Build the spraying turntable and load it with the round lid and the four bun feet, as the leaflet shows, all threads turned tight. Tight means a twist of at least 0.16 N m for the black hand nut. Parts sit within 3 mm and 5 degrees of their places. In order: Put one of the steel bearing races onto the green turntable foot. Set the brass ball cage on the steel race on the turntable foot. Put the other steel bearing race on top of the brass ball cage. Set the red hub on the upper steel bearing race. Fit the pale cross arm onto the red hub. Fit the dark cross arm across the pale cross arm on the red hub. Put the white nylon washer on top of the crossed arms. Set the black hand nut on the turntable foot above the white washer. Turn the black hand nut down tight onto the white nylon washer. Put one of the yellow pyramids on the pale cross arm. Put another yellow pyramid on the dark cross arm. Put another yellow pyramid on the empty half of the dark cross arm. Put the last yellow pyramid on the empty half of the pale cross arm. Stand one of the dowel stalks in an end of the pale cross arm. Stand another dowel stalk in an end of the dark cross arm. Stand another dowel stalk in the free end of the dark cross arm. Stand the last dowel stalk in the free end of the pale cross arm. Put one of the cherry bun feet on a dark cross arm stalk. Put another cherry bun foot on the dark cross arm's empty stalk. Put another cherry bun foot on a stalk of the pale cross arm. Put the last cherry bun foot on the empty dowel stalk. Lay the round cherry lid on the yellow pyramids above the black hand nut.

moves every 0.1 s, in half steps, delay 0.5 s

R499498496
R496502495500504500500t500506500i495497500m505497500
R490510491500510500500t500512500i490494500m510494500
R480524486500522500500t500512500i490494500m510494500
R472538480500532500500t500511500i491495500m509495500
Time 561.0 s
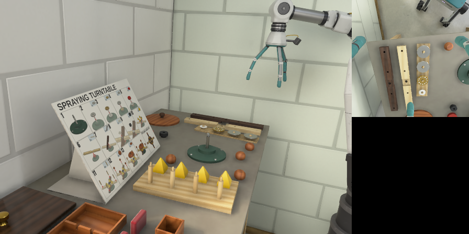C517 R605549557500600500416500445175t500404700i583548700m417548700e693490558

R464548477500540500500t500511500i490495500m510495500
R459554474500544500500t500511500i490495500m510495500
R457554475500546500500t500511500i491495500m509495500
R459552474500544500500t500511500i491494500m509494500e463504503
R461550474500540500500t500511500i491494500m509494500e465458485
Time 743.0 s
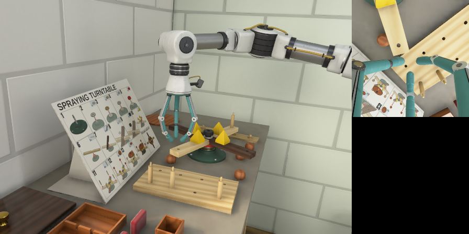C517 R502584458501600499506499400025t500481700i517510700m484509700e575509505

R487502480501500502500
hold
hold
hold
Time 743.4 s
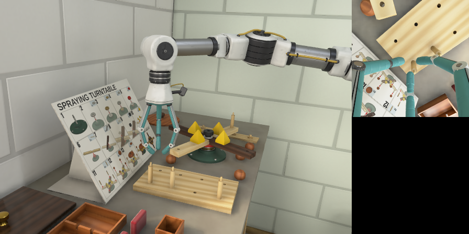C517 R490587443501600499506499400025t500481700i517510700m484509700e569513483

hold
hold
hold
R504498501
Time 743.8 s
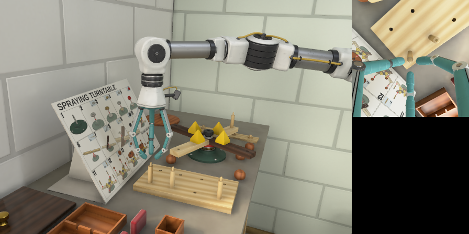C517 R487588439500600500506500400025t500481700i517510700m484509700e568514479

hold
hold
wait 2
R503510497
R503524497
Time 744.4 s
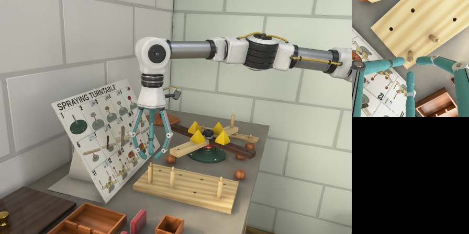C517 R487588439500600500506500400025t500481700i517510700m484509700e568514479

R503540497
R502548499
R502548499
R502540499
R503526497
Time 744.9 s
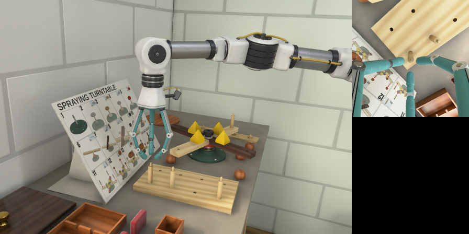C517 R487589439500600500506500400025t500481700i517510700m484509700e568514479

hold
hold
Rt500503500i497499500m503498500
R502500499t500505500i496497500m505497500
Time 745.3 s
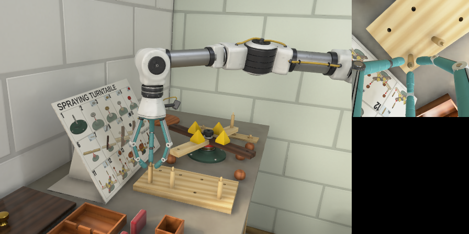C517 R488597440500600500506500400025t500481700i517510700m484509700e568519480

Rt500505500i496497500m505497500
Rt500505500i496497500m505497500
Rt500505500i495498500m505498500
Rt500505500i495498500
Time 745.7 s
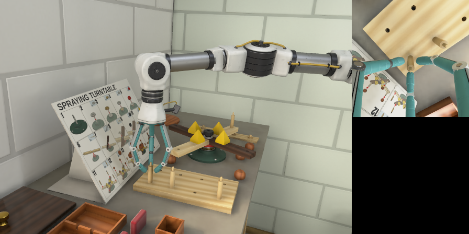C517 R488599439500600500506500400024t500482700i516509700m484509700e568520480

Rt500503499i495497498m505497498
Rt500507497i490494495m511493495
Rm512493494
Rm511494495
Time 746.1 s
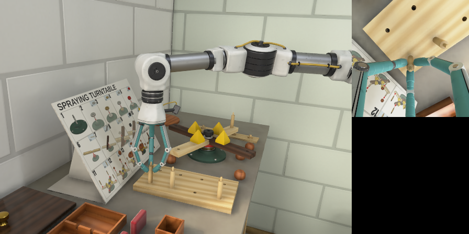C517 R488599439500600500506500400012t500488700i511506700m490506700e568520480

Rt500507497m510494496
Ri490495496
hold
hold
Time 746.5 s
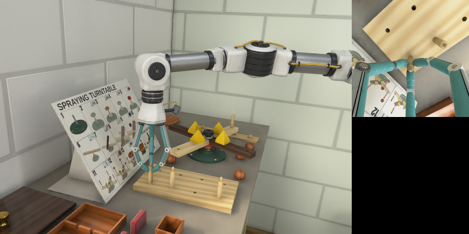C517 R488599439500600500506500400009t500489699i510506699m491505700e568520480

R502482499
R502466499
R503444505
R506432516
R512426547
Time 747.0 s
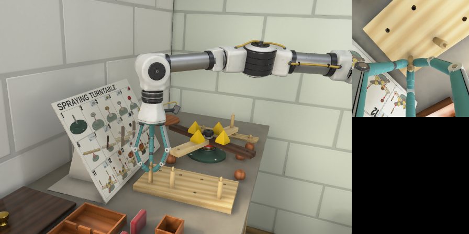C517 R488599439500600500506500400009t500489699i510506699m491505699e568520480

R517428580
R523442610
R527458626
R529474633
